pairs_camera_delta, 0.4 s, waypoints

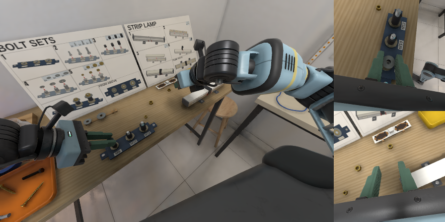R 59 -110 451, -30 -1 95, 91 -30 28, 33. L -183 91 353, 55 16 82, 62 58 -53, 22. Base. Head -20 48. Camera 1178, 0 -67 -74

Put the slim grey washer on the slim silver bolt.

R: position x=+0 y=+0 z=+0 | L: position x=+2 y=+6 z=+8 rotation rx=-0.5 ry=-0.4 rz=+0.3 grip=-2 | base forward=+0 left=+0 turn_left=+0.0
